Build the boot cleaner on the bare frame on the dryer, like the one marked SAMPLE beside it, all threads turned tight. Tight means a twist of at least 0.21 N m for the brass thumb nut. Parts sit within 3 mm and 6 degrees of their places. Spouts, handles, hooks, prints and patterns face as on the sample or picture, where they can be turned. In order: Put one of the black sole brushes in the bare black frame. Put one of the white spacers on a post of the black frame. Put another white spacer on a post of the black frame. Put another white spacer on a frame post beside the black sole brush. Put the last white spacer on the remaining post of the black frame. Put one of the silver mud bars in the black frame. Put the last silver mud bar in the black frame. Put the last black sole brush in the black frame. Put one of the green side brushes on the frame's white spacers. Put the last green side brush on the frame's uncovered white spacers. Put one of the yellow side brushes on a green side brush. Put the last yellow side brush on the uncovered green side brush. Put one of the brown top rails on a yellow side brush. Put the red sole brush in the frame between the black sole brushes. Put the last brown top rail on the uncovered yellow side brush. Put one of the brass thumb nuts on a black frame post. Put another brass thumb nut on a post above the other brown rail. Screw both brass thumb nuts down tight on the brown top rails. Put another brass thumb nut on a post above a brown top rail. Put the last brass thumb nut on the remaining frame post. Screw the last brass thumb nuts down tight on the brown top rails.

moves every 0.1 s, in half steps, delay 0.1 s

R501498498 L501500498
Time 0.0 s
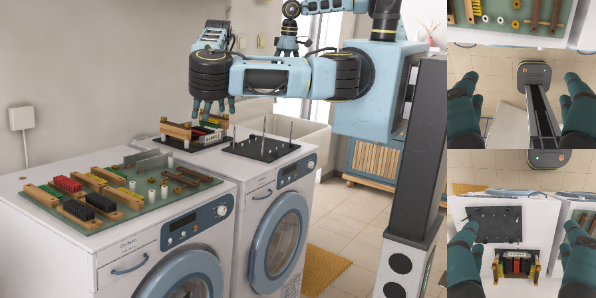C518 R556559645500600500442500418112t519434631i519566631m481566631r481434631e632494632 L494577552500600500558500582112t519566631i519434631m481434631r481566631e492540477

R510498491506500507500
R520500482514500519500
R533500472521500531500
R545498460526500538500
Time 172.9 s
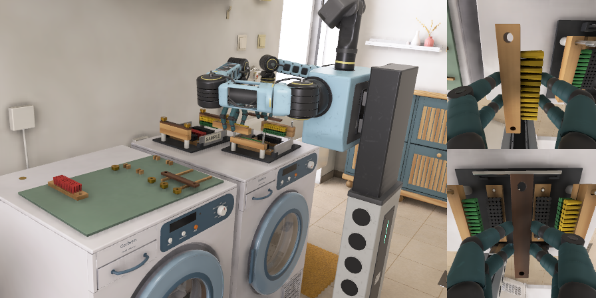C518 R551612704500600499556501583018t519484630i519517631m481517631r481483631e627569717 L517612653500600500556500583044t518529630i519470631m481470631r481530631e497567582

B500455501
B500461501
B500469501
B500477501
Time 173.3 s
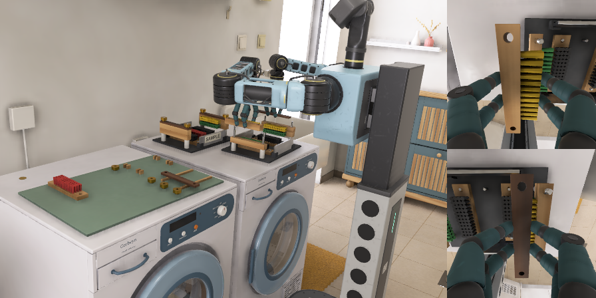C518 R561612718500600499556501583018t519484630i519517631m481517631r481483631e636569730 L527612667500600500556500583044t518529630i519470631m481470631r481530631e507567595

B500485500
hold
hold
hold
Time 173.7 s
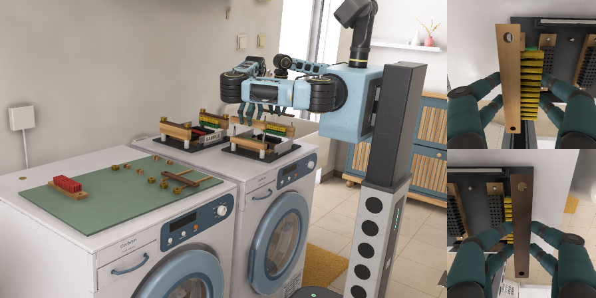C518 R564612722500600499556501583018t519484630i519517631m481517631r481483631e639569733 L530612672500600500556500583044t518529630i519470631m481470631r481530631e509567598

hold
hold
hold
R509502502 L507502504500502500500
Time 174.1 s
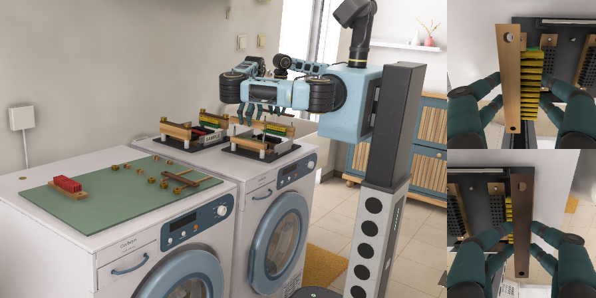C518 R564612722500600499556500583018t519484630i519517631m481517631r481483631e639569733 L530612671500600500556500583044t518529630i519470631m481470631r481530631e509567598

R513508502 L512506505
R516518504 L514514506
R513528502 L512518505500502500500
R509524502 L507516502
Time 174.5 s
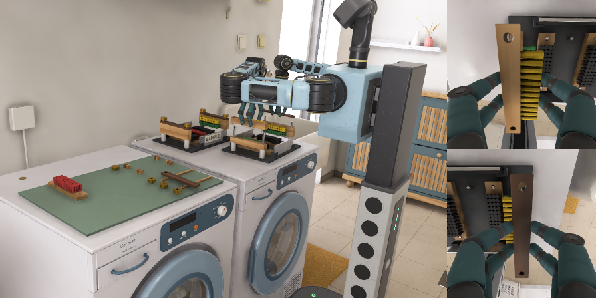C518 R566615723500600499556501583018t519484630i519517631m481517631r481483631e641570734 L532614673500600500557500582044t518529630i519470631m481470631r481530631e510567599

hold
hold
hold
hold
